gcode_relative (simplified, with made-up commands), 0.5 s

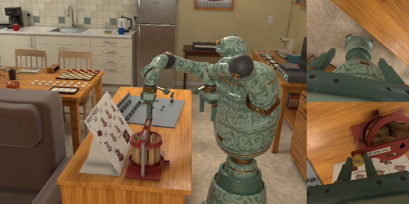R 559 -15 221, 1 0 -100, 46 89 0, 29. L 287 73 226, 0 0 -100, 0 -100 0, 110. Base. Camera 1010 1387 832, -30 -89 -35, -95 31 2

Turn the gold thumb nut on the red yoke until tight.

T1 G91 G1 X-0.3 Y-0.9 Z-0.1 A0.8 B0.4 C-59.3 S0.7
